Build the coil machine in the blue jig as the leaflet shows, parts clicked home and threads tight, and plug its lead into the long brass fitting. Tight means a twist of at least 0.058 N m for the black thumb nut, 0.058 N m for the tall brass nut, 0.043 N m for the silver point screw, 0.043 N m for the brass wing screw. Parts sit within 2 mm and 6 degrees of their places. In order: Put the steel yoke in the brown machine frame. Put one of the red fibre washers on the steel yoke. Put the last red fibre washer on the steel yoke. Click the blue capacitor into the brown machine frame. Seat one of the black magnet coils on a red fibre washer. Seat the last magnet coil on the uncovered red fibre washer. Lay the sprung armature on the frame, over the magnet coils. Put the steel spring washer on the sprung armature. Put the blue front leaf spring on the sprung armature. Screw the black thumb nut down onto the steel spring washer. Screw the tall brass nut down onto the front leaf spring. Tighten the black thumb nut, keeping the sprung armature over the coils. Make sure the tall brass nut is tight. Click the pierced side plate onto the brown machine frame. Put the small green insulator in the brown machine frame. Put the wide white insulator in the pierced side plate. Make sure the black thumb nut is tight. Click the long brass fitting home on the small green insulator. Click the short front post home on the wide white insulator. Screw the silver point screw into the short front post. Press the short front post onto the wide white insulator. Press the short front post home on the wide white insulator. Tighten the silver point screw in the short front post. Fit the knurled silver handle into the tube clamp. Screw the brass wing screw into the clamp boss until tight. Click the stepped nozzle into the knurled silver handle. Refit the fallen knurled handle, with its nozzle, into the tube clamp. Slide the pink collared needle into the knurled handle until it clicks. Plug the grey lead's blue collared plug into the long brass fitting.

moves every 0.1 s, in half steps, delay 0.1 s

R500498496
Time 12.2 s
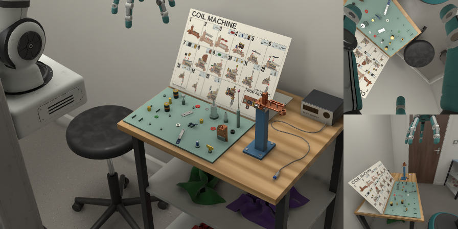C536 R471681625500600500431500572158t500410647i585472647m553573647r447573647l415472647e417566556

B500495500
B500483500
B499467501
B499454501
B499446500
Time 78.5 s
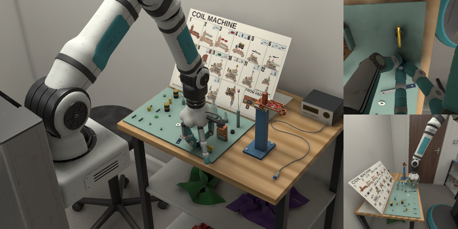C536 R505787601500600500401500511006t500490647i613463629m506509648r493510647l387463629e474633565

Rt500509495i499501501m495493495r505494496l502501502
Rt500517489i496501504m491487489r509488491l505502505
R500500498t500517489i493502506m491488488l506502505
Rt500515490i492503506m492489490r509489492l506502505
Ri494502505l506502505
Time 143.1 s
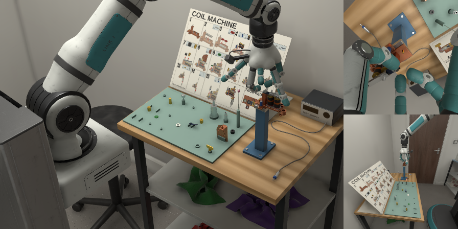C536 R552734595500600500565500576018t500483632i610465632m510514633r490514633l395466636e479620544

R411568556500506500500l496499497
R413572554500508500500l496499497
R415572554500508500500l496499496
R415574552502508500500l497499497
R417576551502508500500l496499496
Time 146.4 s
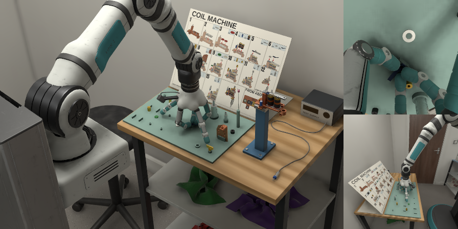C536 R501791629500600500577500564010t500484632i613464629m505507632r491512633l387463629e469646577

Rt500500501m501500500r501499499l501500500
Rt500502499i497501503m500500499r503497498l503501503
Rt500504498i494502505m500500498r504496497l506502505
Ri494502505l506502505
Ri494502505r503496497l506502505
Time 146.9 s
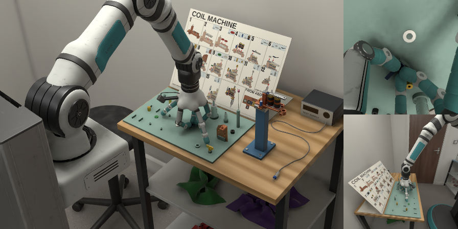C536 R501791629500600500577500564008t500485631i609465633m504505631r491512633l391465632e469646577

R498500496i494502505m499498499l506502505
Ri494502505l506502505
Ri494502504l506502504
Ri494502504l506502504
R498492496i494502504l506502504
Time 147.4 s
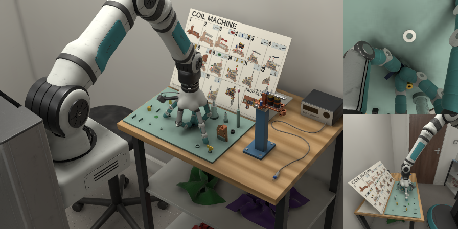C536 R501791629500600500577500564008t500486631i601468639m503505631r491512633l400468640e469646577

R498476496i493502504l507502504
R498472496
R500482498t500501499r502497498
Rt500502499i497501501l502501501
Rl502501501
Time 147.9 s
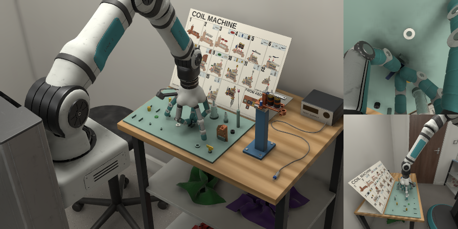C536 R501787628500600500577500564007t500486631i593470643m504505632r492510632l407470643e468643576

hold
hold
R500490496i499500500
R502480496t500503498i499500501l501500500
R506468494r503498498l502500501
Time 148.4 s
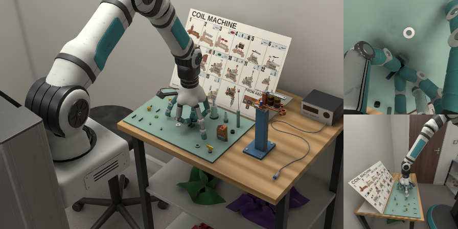C536 R501785628500600500577500564006t500486632i591470644m504505632r492510632l409471644e468642575

R513458487i499500501
R531438478i498501501
R548422467500498500500
R561414458
R569416451500496500500
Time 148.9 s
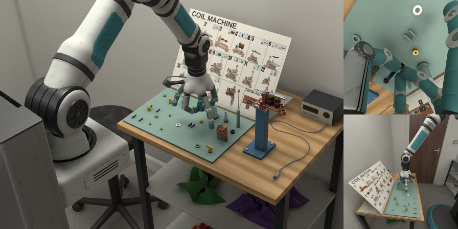C536 R511769622501600500576500565006t500486632i589471645m504505632r492510632l410471645e469631566

R575418447
R577420445500496500500
R579422445
R581424445498496500500
R583428445
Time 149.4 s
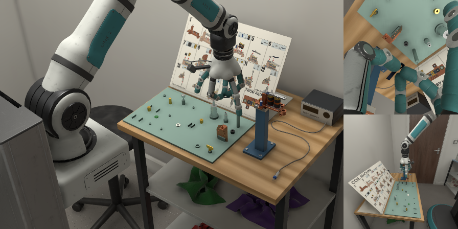C536 R529750609500600501574499567006t500486632i589471645m504505632r492510632l410471645e472622555

R583430443500498500500
R584430442500496500500
R584434440
R583448443
R573466449
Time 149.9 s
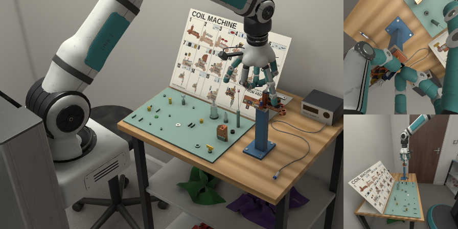C536 R554731593500600500572500569006t500486632i589471645m504505632r492510632l410471645e479619543

R548496467500498500500
R523518482
R506516494
hold
R498498498
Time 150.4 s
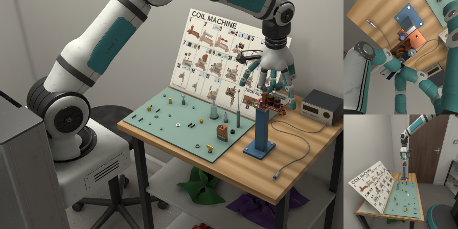C536 R561732588500600500572500570006t500486632i589471645m504505632r492510632l410471645e483622542

hold
R500500498500502498500
R500498500500506498500
R500498502500512500500
hold
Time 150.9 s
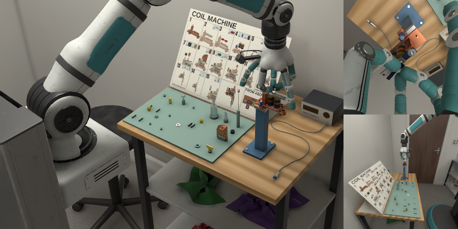C536 R561732588501600500574500568006t500486632i589471645m504505632r492510632l410471645e483622542

hold
R500498498
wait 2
R498500496
R498502496
R500502498
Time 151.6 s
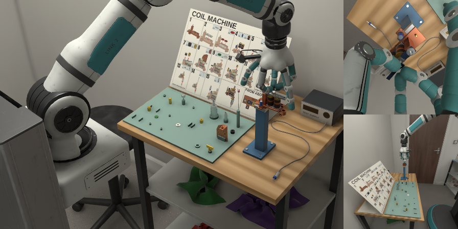C536 R561733589500600500575500566006t500486632i589471645m504505632r492510632l410471645e483623542

R500502498
R498504498
R498504498
hold
hold
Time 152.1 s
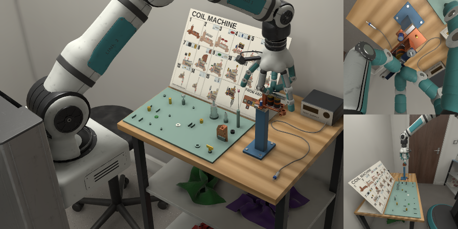C536 R561734589500600500575500566005t500487631i589471645m504505632r493509632l410471645e483623542

hold
R500500498
R500502498
R498504498
R498504498
R498504498
R500504498
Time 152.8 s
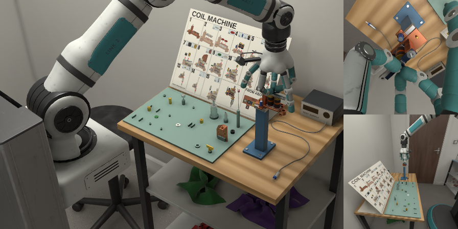C536 R561735589500600500575500566005t500487631i589471645m504505632r493509632l410471645e484624542

hold
hold
hold
Rt500501499m499499499r501499499
Rt500499500m499500500r500500501
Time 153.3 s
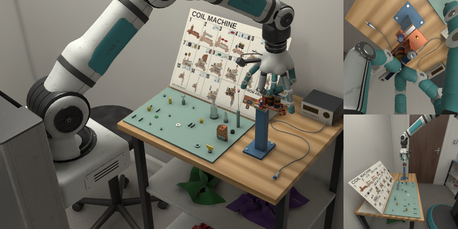C536 R561735589500600500575500566005t500487631i589471645m504505632r493509632l410471645e484624542

Rm500501500r500501500
Rt500499500m501501500r500501500
Rt500498500i502499499m501502500r499501499l498500499
Rt500497501i512496493m503506500r499502500l488496493
Rt500498501i515495491m504507500l484495490
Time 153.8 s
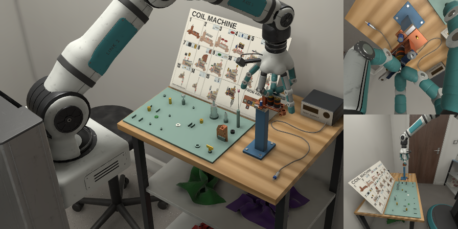C536 R561735589500600500575500566009t500485631i590471645m506506632r491511632l409471645e484624542

R498498498t500500501i515495490m503506501l484495489
Ri513496490l488496491
Ri509497492m501502501l492497493
Ri506498495r500501500l495498496
Ri504499497
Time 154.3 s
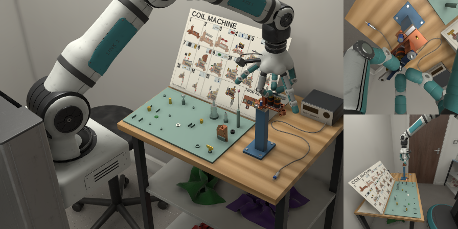C536 R561735589500600500575500566015t500484632i609465632m509512632r491512632l390464632e484624542

Rl498500498
R498488498
R498470498
R500466498
R500480498
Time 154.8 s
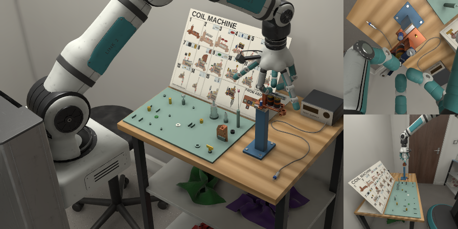C536 R561731589500600500575500566016t500484632i613464629m509513633r491513632l387464629e483622542

hold
hold
R498498498t500499501r499500501
Rt500491507m505507507r495507507
Rt500471516m519526517r481526517
Rt500448516m530542516r470542516
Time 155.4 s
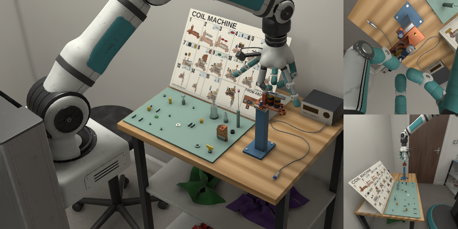C536 R561730589500600500575500566025t500479637i613464629m512516637r488516636l387464629e483622542

R500498498t500440507m537551507r463551507
Rt500455499
Rt500475496m516522496r484522496
Rm506508497r494508497
hold
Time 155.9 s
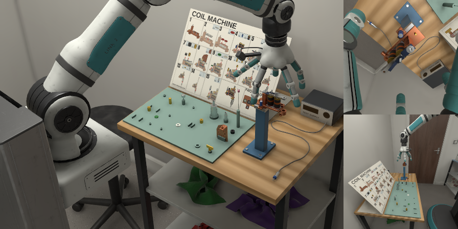C536 R561730589500600500575500566158t500412647i613464629m552571648r448571648l387464629e483622542

Rt500498499
Rt500500499
R498496498t500505500m499499500r501499500
R496482498t500509501m497496500r503496500
R492468503500498500500t500511501m495493500r505494500
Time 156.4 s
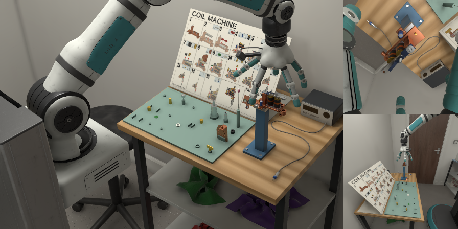C536 R561730589500600500575500566158t500413646i613464629m552572647r448572647l387464629e482621541

R473468514502492502500t500510500m494492500r506492500
R450478527504484502500t500508499m494492499r506492499
R434490536506478504500t500506499m494492499r506491499
R428498541506474504500t500504500m494492500r506491500
R427504543506470506500t500505500m494492500r506491500
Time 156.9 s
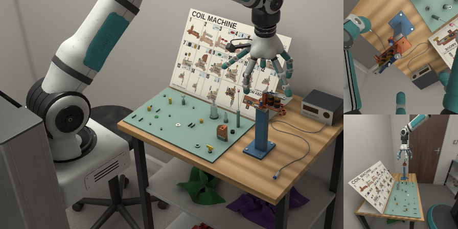C536 R550725595498600503566499575130t500427646i613464629m543559647r457559646l387464629e475616542

R426508541508466505500t500506500m494491500r506491500
R426512541508466507500t500507500m494491500r507491500
R426514541508464507500t500508500m493491500r507491500
R428520541509462509500t500508500m493491500r507491500
R432528538507462510500t500508500m493491500r507490500
